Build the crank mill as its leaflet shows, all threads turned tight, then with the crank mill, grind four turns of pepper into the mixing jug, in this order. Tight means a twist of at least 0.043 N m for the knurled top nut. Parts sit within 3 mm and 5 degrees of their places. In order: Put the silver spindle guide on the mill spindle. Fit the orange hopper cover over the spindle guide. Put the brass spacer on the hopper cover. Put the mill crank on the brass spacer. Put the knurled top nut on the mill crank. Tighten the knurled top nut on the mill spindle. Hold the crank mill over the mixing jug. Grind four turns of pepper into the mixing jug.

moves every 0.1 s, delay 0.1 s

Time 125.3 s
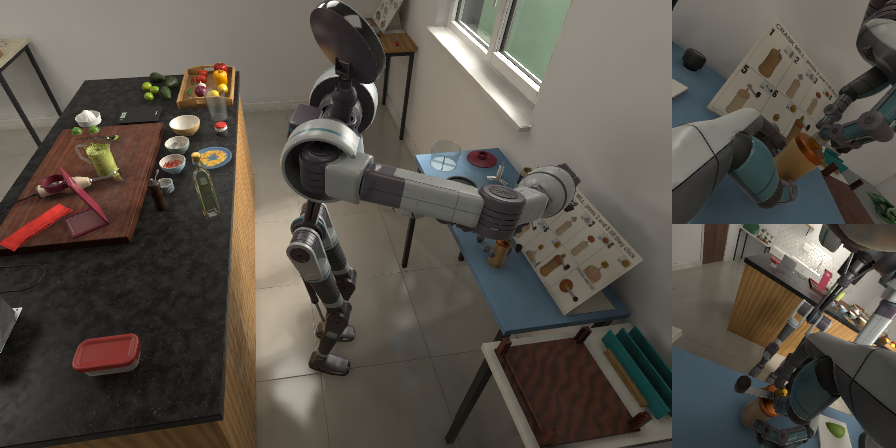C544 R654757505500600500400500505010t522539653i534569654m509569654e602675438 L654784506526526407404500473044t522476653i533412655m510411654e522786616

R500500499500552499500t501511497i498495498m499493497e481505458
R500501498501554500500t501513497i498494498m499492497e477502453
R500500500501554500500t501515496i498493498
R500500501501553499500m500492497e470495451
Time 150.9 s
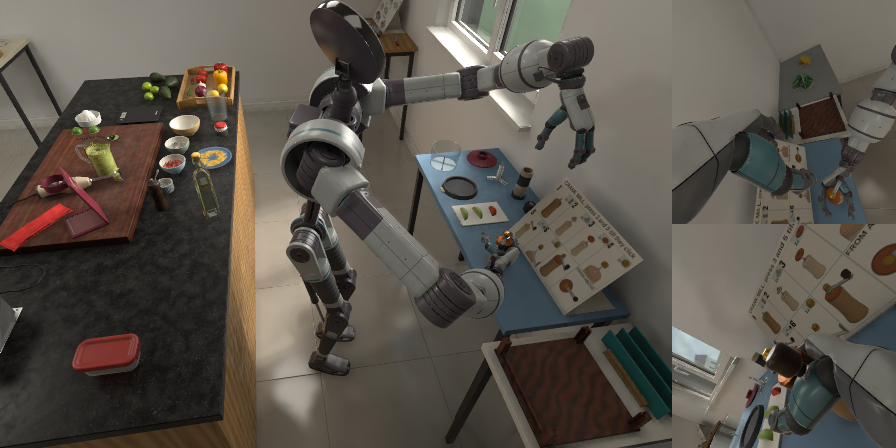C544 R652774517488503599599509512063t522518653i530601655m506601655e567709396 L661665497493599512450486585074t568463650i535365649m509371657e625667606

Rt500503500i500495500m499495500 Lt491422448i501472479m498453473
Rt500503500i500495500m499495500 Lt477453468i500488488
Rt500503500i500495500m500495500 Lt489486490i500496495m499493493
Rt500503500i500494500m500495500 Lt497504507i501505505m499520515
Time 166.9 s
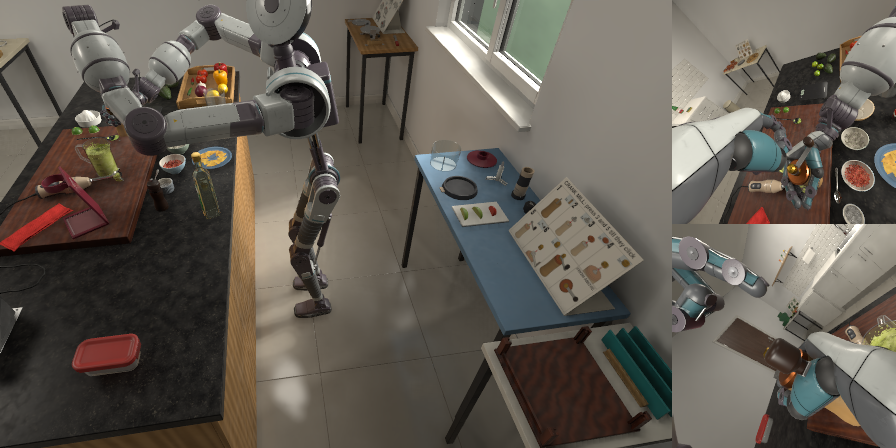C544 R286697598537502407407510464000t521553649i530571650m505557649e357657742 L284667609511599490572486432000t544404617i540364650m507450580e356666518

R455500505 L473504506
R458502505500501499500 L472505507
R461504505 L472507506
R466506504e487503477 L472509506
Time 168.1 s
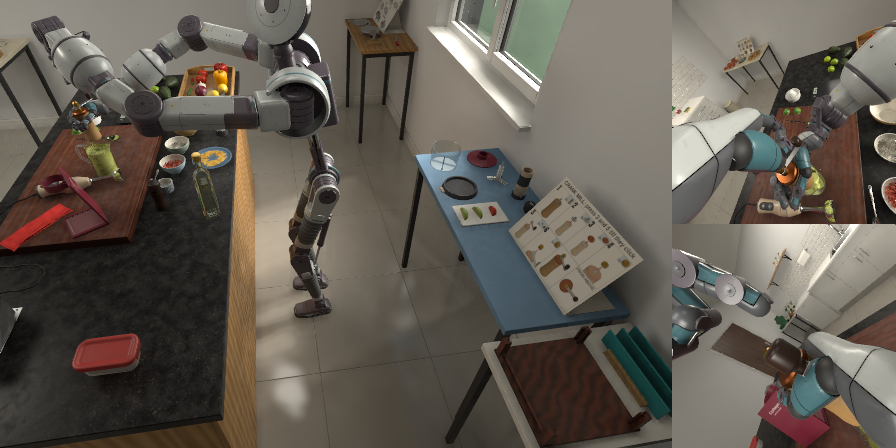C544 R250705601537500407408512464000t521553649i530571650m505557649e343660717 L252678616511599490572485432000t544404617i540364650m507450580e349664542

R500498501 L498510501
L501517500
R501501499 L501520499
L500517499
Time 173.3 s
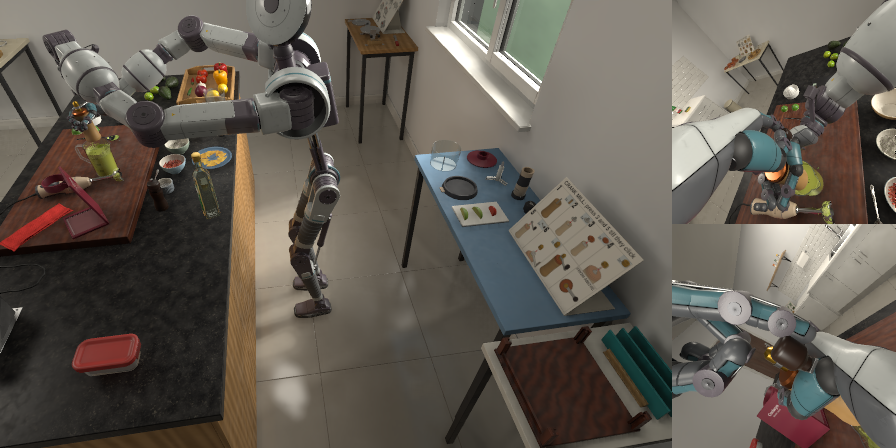C544 R250705601536499407407511465000t521553649i530571650m505556649e343661717 L256689617509599490573486432000t544404617i540362649m507450580e349671538

L533500482i501503501e511511466
L529500475e513510466
L523500470e513507467
L516500465i499503501
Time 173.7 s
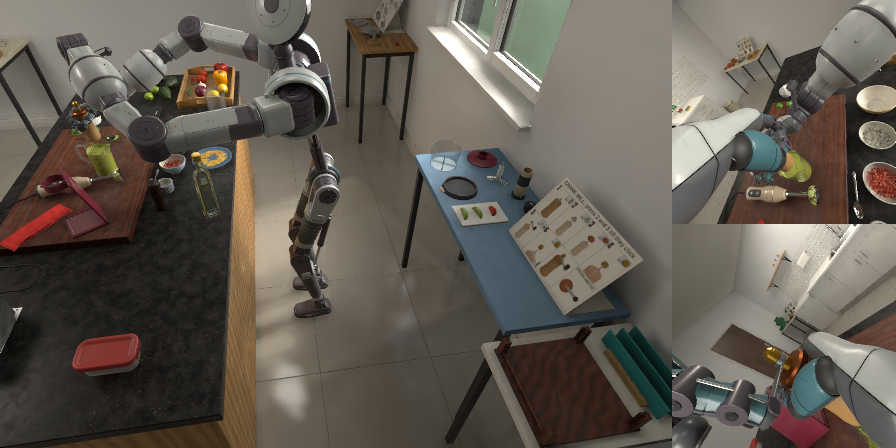C544 R250704601536500407407511465000t521553649i530571650m505556649e343661717 L270688609509599490572487432000t544404617i542363649m507450580e354676523

L508501462
L500500461i498503501
L493499463
L485500465
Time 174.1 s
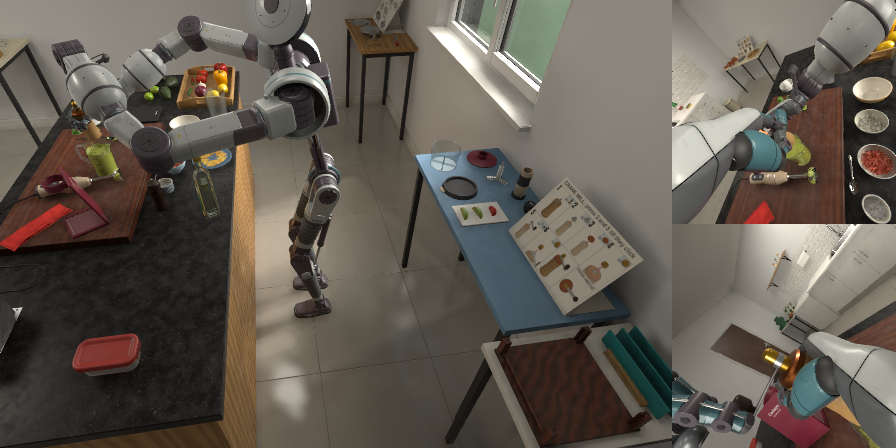C544 R250704601536500407407511464000t521553649i530571650m505556649e343660717 L272688593510599491572487432000t544404617i541364650m507450580e359678511

L478500470i498502501
L472500474i498501500
Rt499516494i499493498 L468499481
L464499489i498499500e491487519
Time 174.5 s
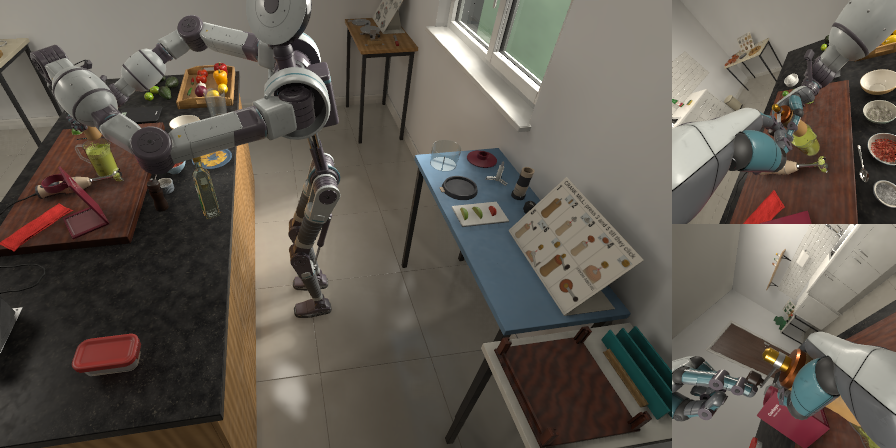C544 R250704601536500407407512464000t521553649i530571650m505556649e343660717 L263689581511599491572486432000t544404617i541367650m507450580e360677510

L463499498i498499500e488485526
L463499505i498498500e486485533
L468500511i498497499e487487534
L475500514i499496499
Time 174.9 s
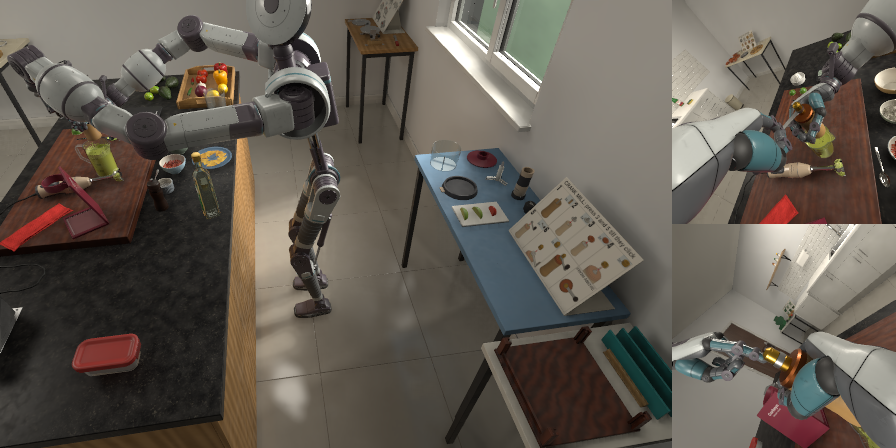C544 R250705601536500407407512464000t521553649i529571650m505556649e343660716 L248689580512599491572485432000t544404617i539367651m507450580e355671521

L485499511i500496498
L494499505
L499499500i501497498
hold
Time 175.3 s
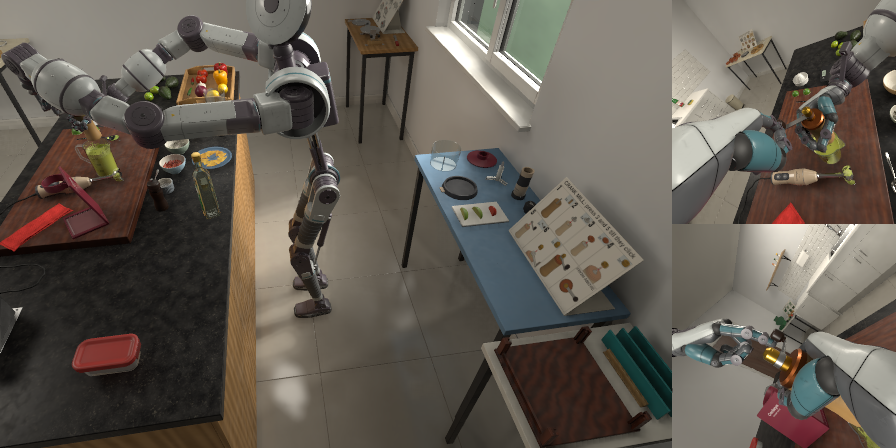C544 R250705602536499407407512464000t521553649i529571650m505556649e343660717 L242689583511599490572485432000t544404617i539365650m507450580e351668531

Li501497499
Li501498500
L499500502
L495500507i501498499
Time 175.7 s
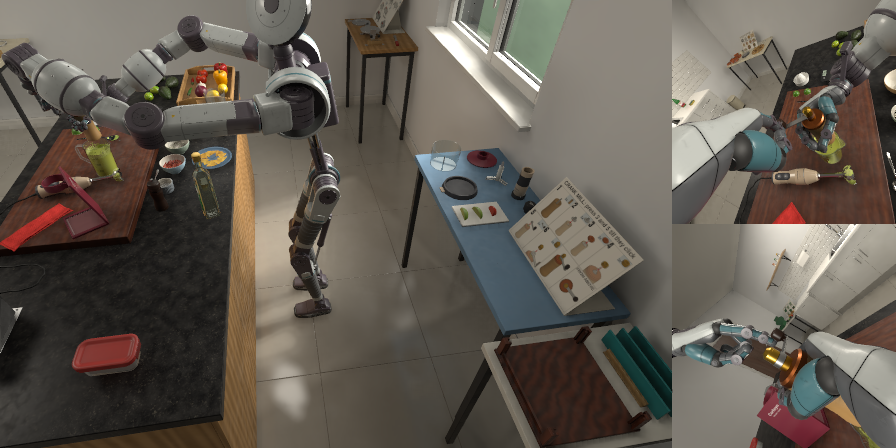C544 R250705602536499407407512464000t521553649i529571650m505556649e343660717 L242689583510599490572486432000t544404617i539364650m507450580e351668530

L489499514i501497499
L485499524
L485499532
L491500537
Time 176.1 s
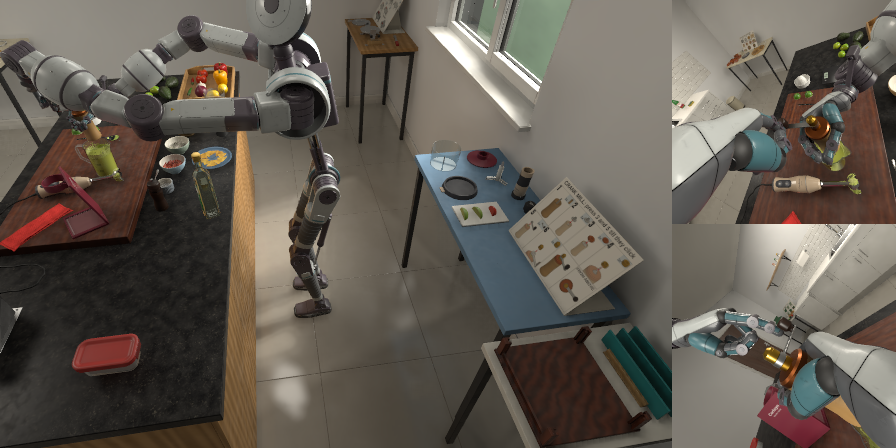C544 R250704601536499407407512464000t521553649i529571650m505556649e343660717 L237689590511599491572486432000t544404617i541364650m507450580e349665539

L498500539
L507499537
L515498535i501498499
L523499530e502509489
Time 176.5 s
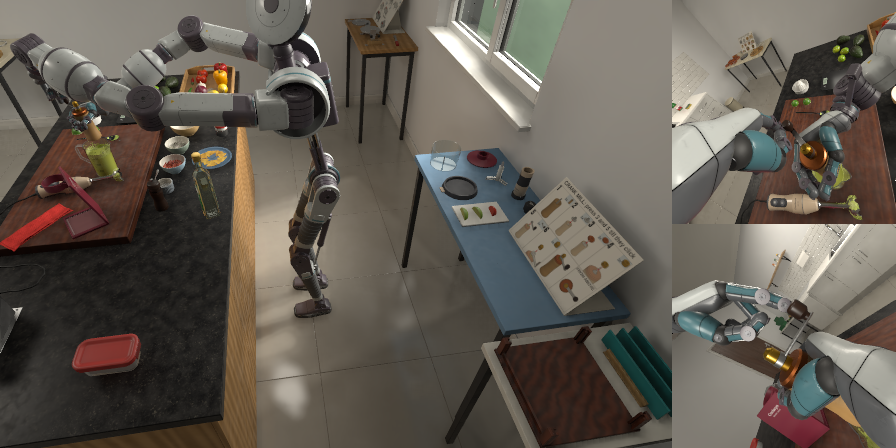C544 R250705602536499407407511464000t521553649i529571650m505556649e343661717 L237689606511599490572485432000t544404617i540363650m507450580e347664551

L528500525e503510481
L533500518
L536501512i501501500
L538500504
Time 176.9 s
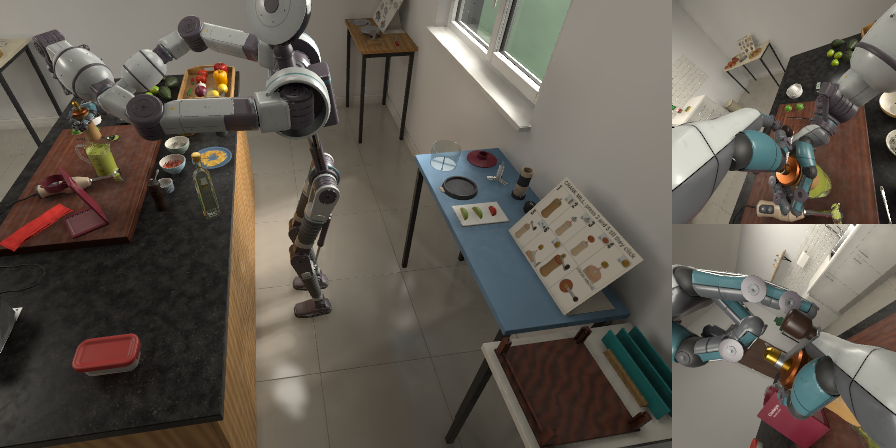C544 R250705602536499407407511464000t521553649i529570650m505556649e343661717 L249689616509599490572486432000t544404617i540361649m507450580e348668544

L538500497i501502500
L536500488i501503501
L533500481e512509465
L528500473e513506465
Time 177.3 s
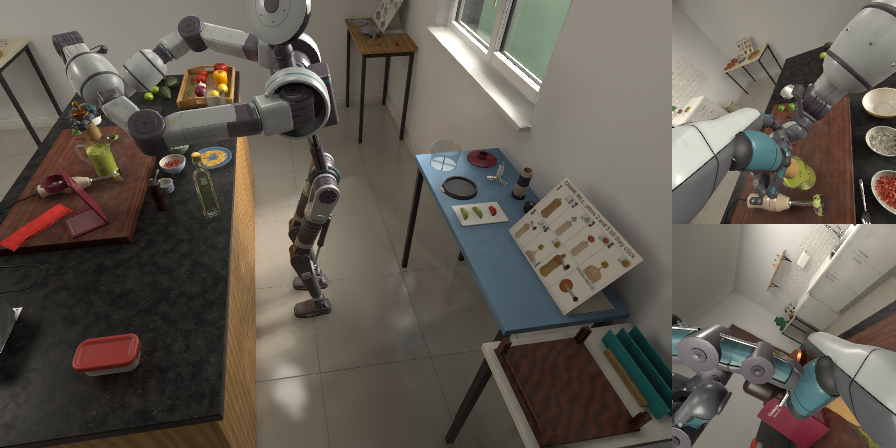C544 R250705601536499407407511464000t521553649i529570650m505556649e343661717 L264689614509599490572487432000t544404617i541362648m507450580e351674530

L523500469i500503502e514506466
L515501465i499504502
L507501462
L498499461
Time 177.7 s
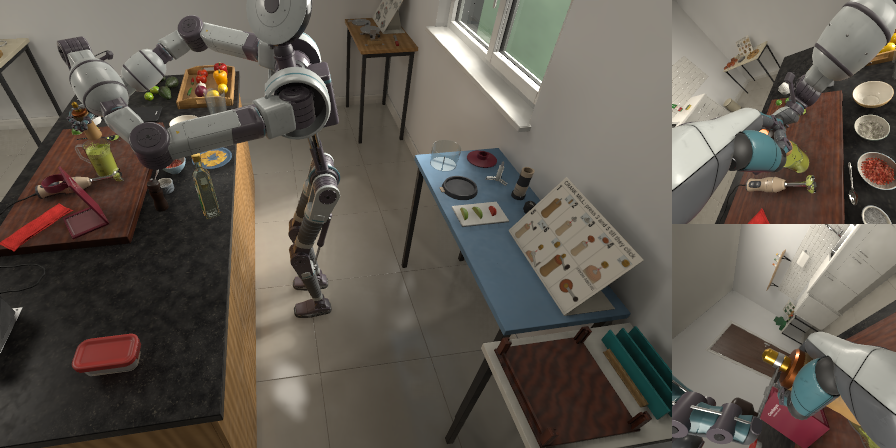C544 R250705601536500407407511464000t521553649i529571650m505556649e343660716 L273689601509599490572487432000t544404617i542364650m507450580e357677516

L491498462i498502501
L484500466
L478500471
L476499478i498500500
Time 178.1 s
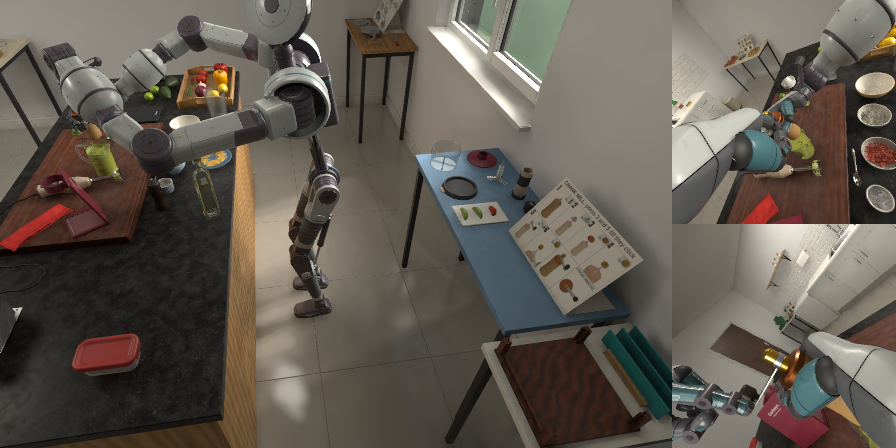C544 R250704601536500407407512464000t521553649i529571650m505556649e343660716 L269689586510599490572486432000t544404617i541366651m507450580e361678509

L478499486i498499499
L487499494
Li498498499
Rm502496498 Li499497499
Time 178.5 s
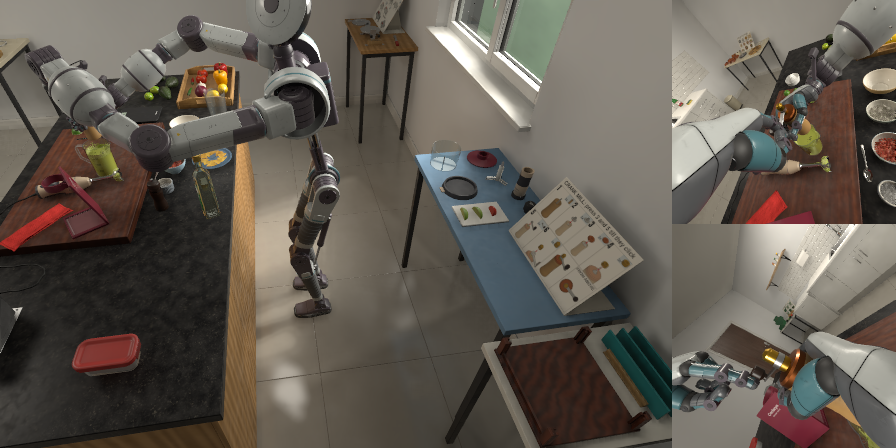C544 R250705602536500407407512464000t521553649i529571650m505556649e343660716 L261689581511599490572486432000t544404617i540367650m507450580e359676511

Li499497499
L500500499i499497499
Rm500497498 Li499497499
hold
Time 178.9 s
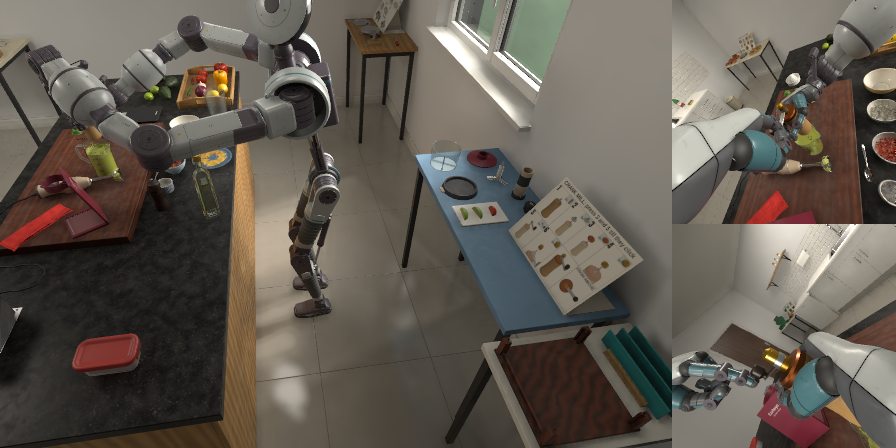C544 R250705601536500407407512464000t522553649i529571650m507557650e343660716 L262688580510599490572486432000t544404617i539365650m507450580e359676511

Li500497499
L496499499
Rm501495497 L488499497e497493506
L477500496
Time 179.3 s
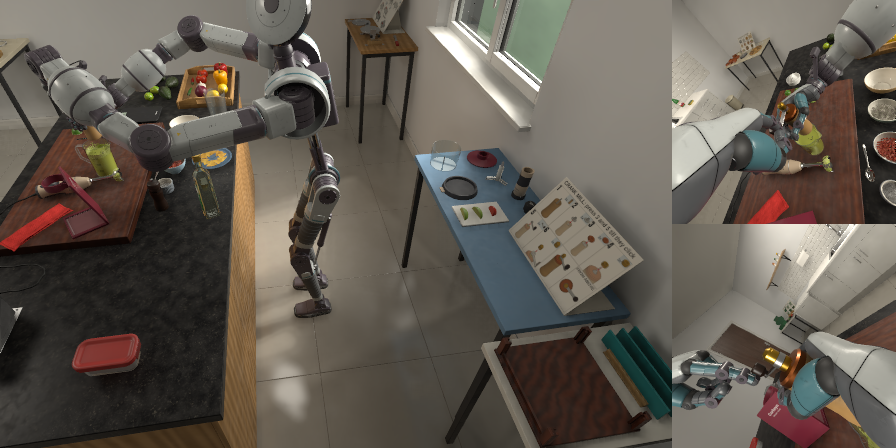C544 R250704602536499407407512464000t521553649i529571650m506557650e343660716 L260688580510599490572486432000t544404617i540364650m507450580e359676512

L468500498
L463501505
L464499513
L468499521
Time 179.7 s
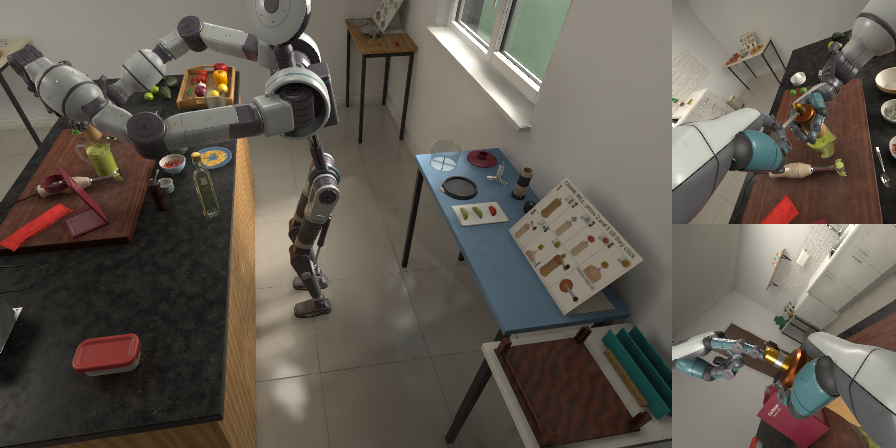C544 R250705601536500407407512464000t521553649i529571650m506557650e343660716 L247689580511599491572485432000t544404617i540364649m507450580e354671522

L474498527i500498499
L480499532
L486499535
L493500537
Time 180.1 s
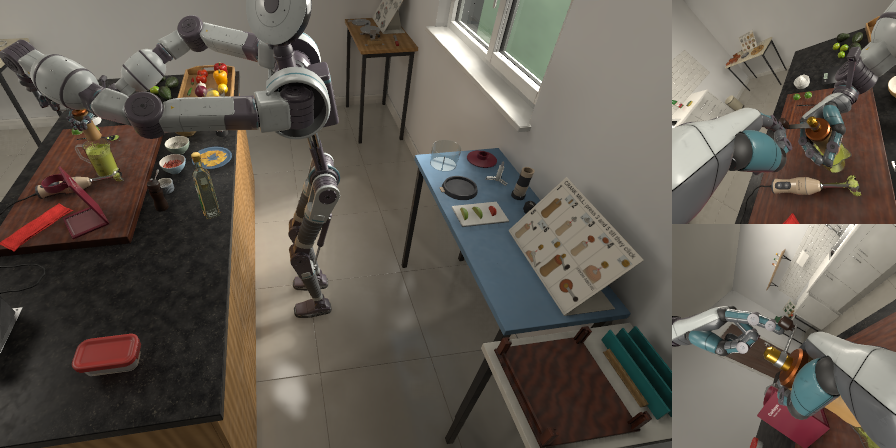C544 R250704602536499407407512464000t521553649i529571650m506557650e343660716 L236689591511599491572485432000t544404617i540364650m507450580e349665541

L501500539e499498518
L510499538e499503505
L518498534i501498500e500508495
L525500529i502499500e502512487
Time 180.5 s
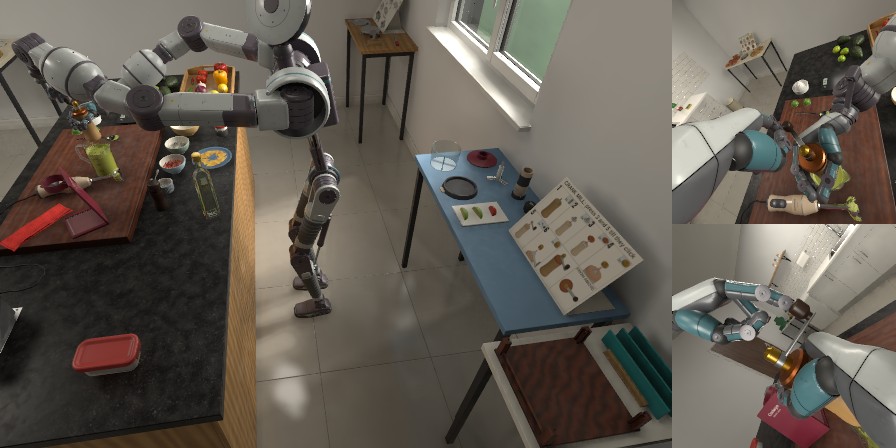C544 R250705602536499407407511464000t521553649i529571650m506557650e343661717 L237688607510599490572485432000t544404617i539363649m507450580e347663550

L530499524
L534499517
L537502509
L538501501i502501500
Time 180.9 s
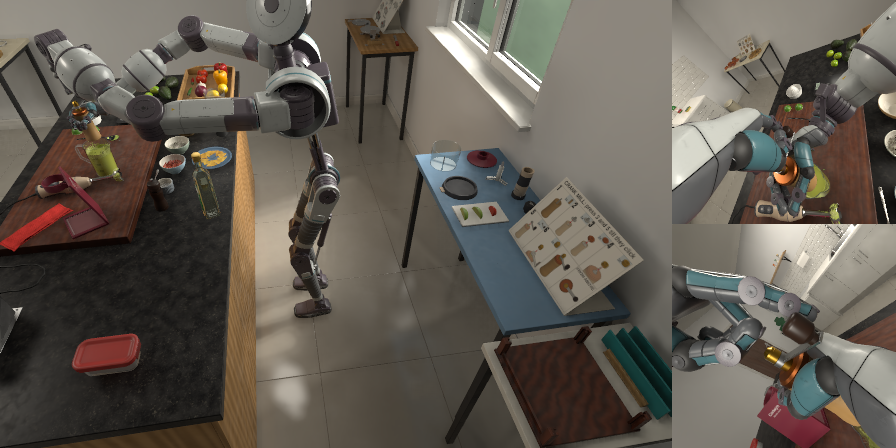C544 R250705602536499407407511464000t521553649i529571650m506557650e343661717 L250688616509599490572486433000t544404617i540362649m507450580e348668543

L538500494
L535499486i501502501e511509465
L532500479i501503501
L526500472
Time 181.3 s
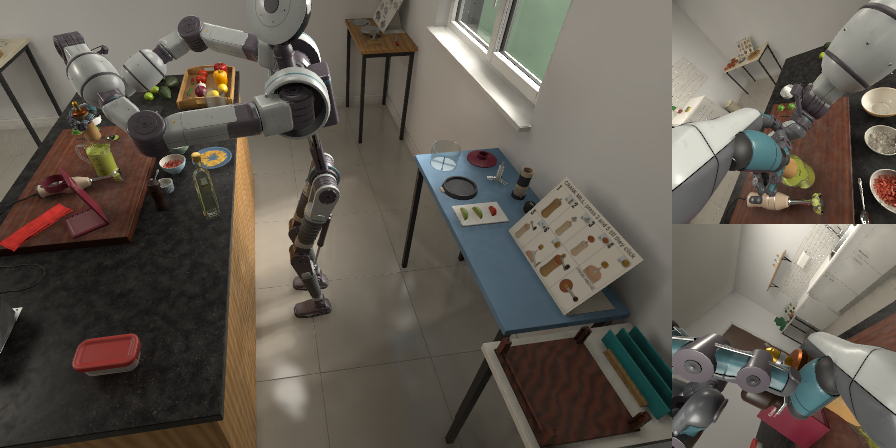C544 R250705601536499407407511464000t521553649i529571650m506557650e343661717 L265689613509599490572487432000t544404617i541361649m507450580e352674529

L519500467i500504501
L512501467i499503501
L505500471i498503501
L501499480
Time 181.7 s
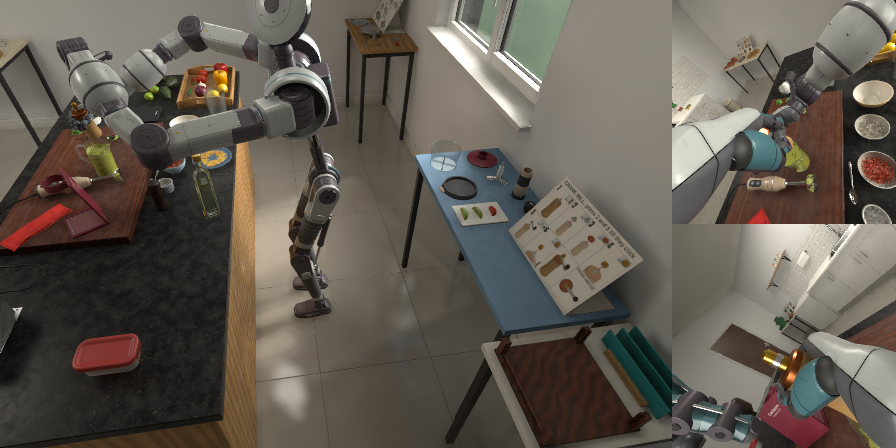C544 R250704601536500407407511464000t521553649i529571650m506557650e343660717 L273689600509599490572487432000t544404617i542364649m507450580e357678515

L500499491i498502501
Li498501501
Li497501501
Li497500500
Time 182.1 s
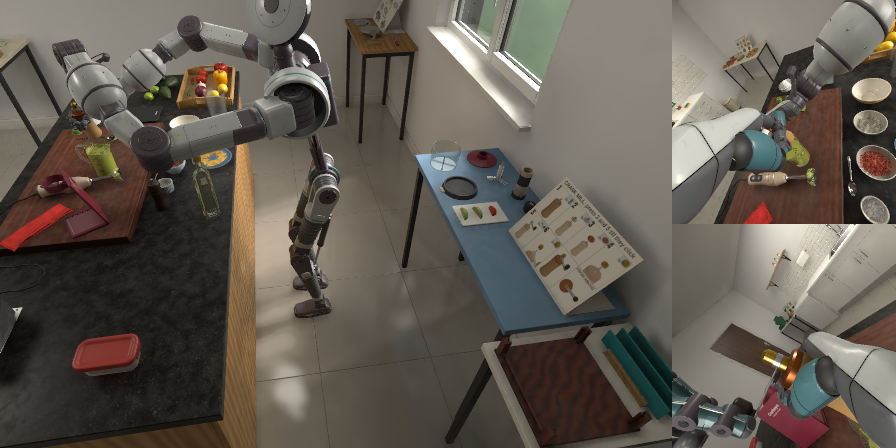C544 R250705601536500407407512464000t521553649i529571650m506557650e343660716 L273689597510599490572486432000t544404617i541365650m507450580e359678512

L499499495
L497499486
L493499476
L488500469e507497488
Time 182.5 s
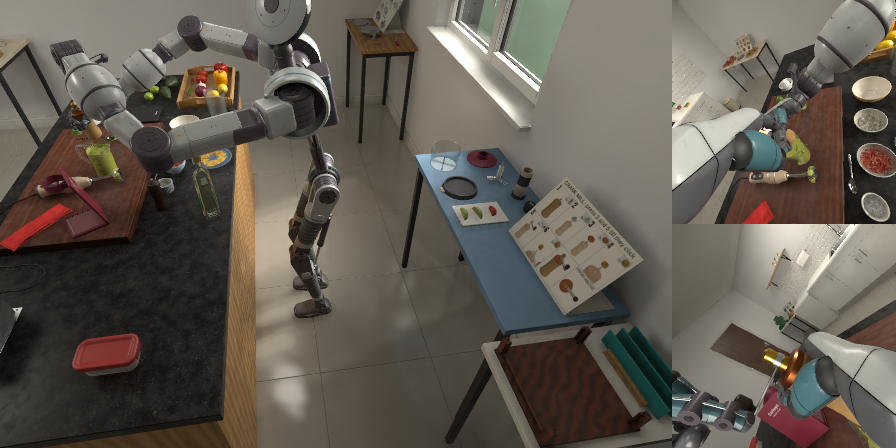C544 R250704601536500407407512464000t521553649i529571650m506557650e343660716 L272689593510599490572486432000t544404617i540365650m507450580e359678512

L481500468i499499500e504495492
L474499473e499494501
L469500480e494494510
L464499488e491490519
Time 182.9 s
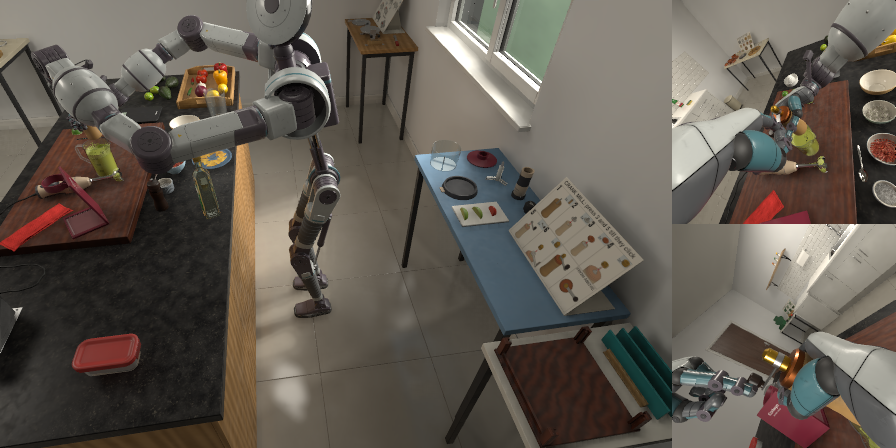C544 R250705601536500407407512464000t521553649i529571650m506557650e343660716 L264689581511599491572486432000t544404617i540364650m507450580e360677509

L463499496
L463500503
L465500510i499499499
L467499518
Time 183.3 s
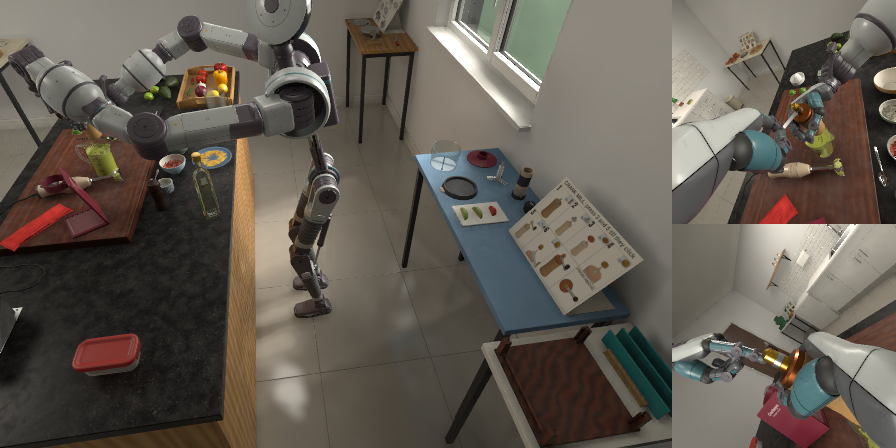C544 R250705601536500407407512464000t521553649i529571650m506557650e343660716 L248689580512599491571485432000t544404617i540365650m507450580e355672521

L471498525i499497499
L477499531
L485499535
L492499538i500497499
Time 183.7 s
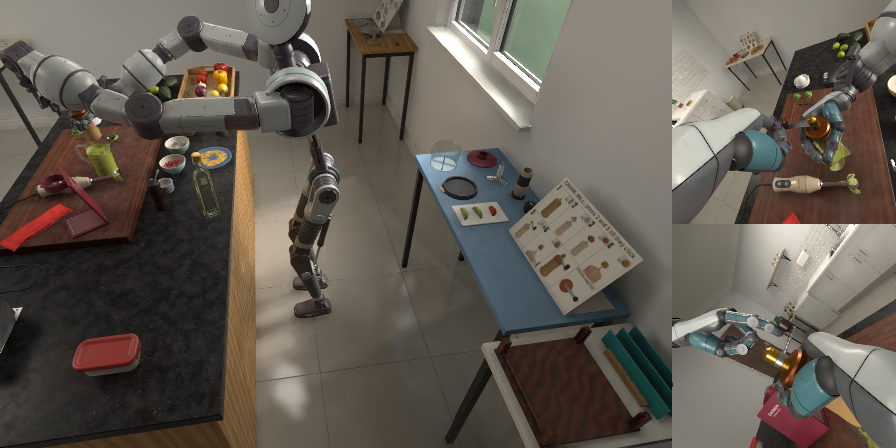C544 R250705602536499407407512464000t521553649i529571650m506557650e343660716 L237689590512599491572485432000t544404617i539365650m507450580e349665540

L500499539
L507499538e499501510
L515499535i502497499e500506497
L523499531e501510488
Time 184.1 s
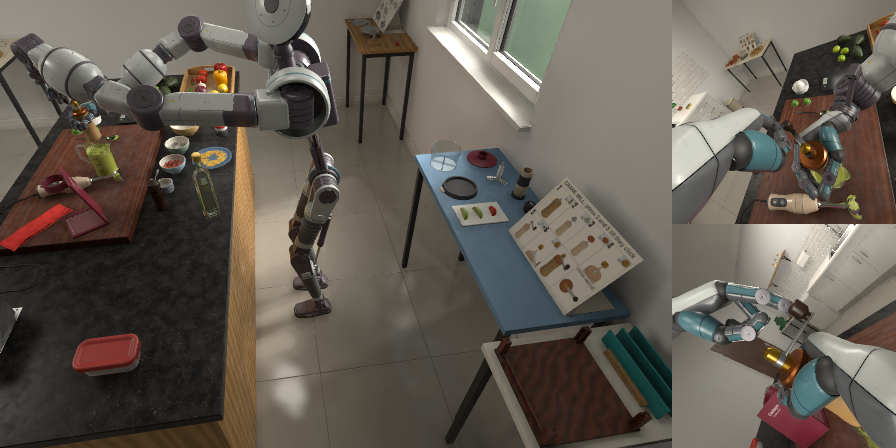C544 R250705602536499407407511464000t521553649i529571650m506557650e343661717 L237689606511599490572485432000t544404617i538364650m507450580e347663551

L529500525e503514481
L533499519i502499499e504514477
L536500511i502499499e505514473
L538501503i502501500e507514469
